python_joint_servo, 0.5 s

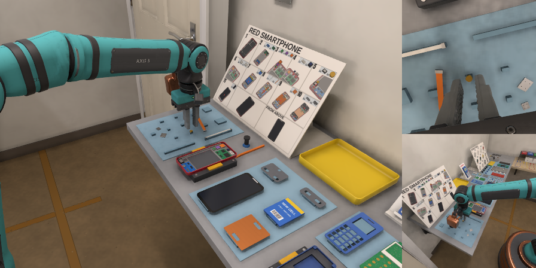R joints -7 8 97 0 75 -72, 730 88 40, 0 0 -100, -98 18 0, 18. Camera 195 -590 594, 53 63 -57, 76 -65 0
arm.servo_j([-0.128, 0.147, 1.692, 0.005, 1.301, -1.263])
arm.gripper.move(0.018)

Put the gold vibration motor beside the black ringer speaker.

arm.servo_j([-0.129, 0.154, 1.717, 0.004, 1.269, -1.262])
